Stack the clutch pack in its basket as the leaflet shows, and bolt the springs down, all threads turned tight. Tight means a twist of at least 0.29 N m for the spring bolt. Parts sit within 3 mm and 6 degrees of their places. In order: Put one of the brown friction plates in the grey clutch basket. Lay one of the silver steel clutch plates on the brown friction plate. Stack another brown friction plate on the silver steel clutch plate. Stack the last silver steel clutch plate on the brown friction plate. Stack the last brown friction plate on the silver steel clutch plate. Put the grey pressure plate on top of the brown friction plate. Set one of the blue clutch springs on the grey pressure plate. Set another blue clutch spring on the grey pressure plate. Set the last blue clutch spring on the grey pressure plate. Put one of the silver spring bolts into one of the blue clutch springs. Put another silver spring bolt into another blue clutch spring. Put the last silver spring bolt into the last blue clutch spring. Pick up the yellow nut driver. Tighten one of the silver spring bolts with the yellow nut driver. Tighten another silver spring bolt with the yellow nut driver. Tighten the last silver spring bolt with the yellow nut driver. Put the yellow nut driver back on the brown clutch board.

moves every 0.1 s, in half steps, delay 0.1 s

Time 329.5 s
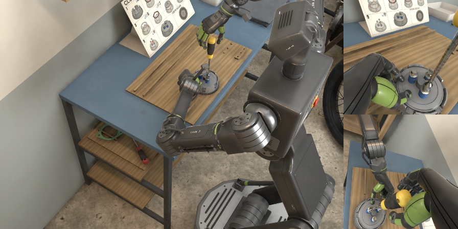C551 R543789578500600500416500445048t515515624i521579625m504578625r487579622l472581609e633741607 L532842577552576540560502420010t519472624i517437625m507456573r490459565l479461559e502800464

R499498498500402500500t500504500i500497500m500497500r500496500l500497500
R499498496500464500500t500513500i500489500m500488500r500488500l500488500
R501500497500550500500i500489500r500488500l500488500
R504496499501590502500t500511500i500489500m500488500r500489500l500488500
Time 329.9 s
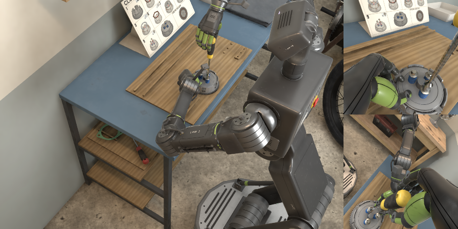C551 R542790578500600501443501418034t515523624i521572625m504571625r487571622l472574609e629743608 L532842577552576540560501420011t519472624i517438624m507456573r490459565l479461559e502800464

R503496497499592503500t500498500i499499500m500495500l501495500
R499498496499586503500t501501500i499500500m500501500l501497500
R497498497500582500500t502509498i499497499m500501499
R499498496500582500500t502517496i500494499m500499499l500499500e506486498
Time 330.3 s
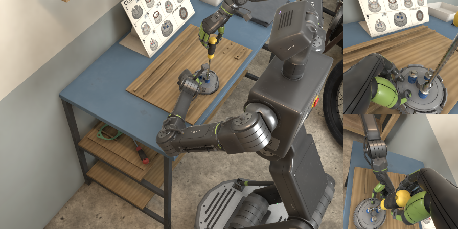C551 R543789578500600501404500471029t514524625i521570625m504566625r487563622l473566609e637743607 L532842577552576540560502420010t519472624i517437625m507456573r490459565l479461559e502800464

R499498498499586503500t502518495i500491498m500496499
R499496498499588503500t502515496i500490498
R499496498500590500500t502515496i499488497m500494498r500499500l500499500
R499498496500596500500i499487497l500498500
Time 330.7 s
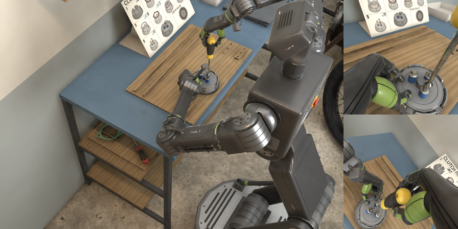C551 R543790578500600500406500533025t514528624i522570626m504566625r487563622l473565609e631739607 L532842577552576540560502420010t519472624i517437625m507456573r490459565l479461559e502800464

R497498497500604500500
R499498498500608500500e378462489
R499498498500610500500e378462478
R499498498499610498500e388442462
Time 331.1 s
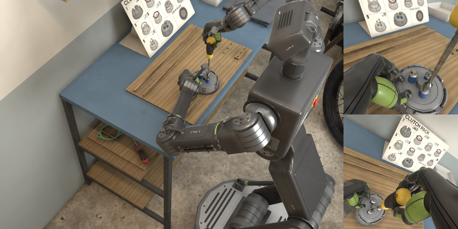C551 R542790578499600500447500585025t514528624i522570626m504565625r487562622l473563609e613733607 L532842577552576540560501420010t519472624i517437625m507456573r490459565l479461559e502800464

R501498497499610498500t502513497i499490498m500497499e403418446
R502498499499614498500t501505499i500496499m500499500e418430446
R502498499499604498500t500499500i500501500m500501500r500501500l500501500
R501498497499530498500t500497500i500503500m500503500r500503500l500503500
